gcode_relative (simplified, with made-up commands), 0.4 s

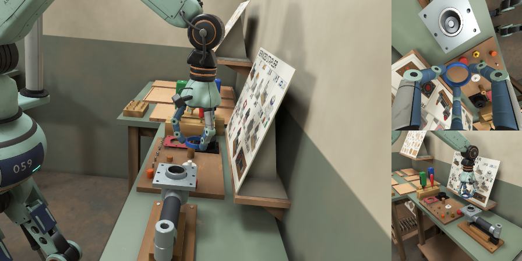R 551 71 179, 0 0 -100, -71 70 0, 51, tips 0 -32 146, 29 17 147, -30 17 146. Base. Camera 747 -571 466, -28 89 -37, 94 33 8

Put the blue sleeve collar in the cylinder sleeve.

G91 G1 X-10.4 Y-77.3 Z-8.4 A0.0 B0.0 C0.0 S35.9
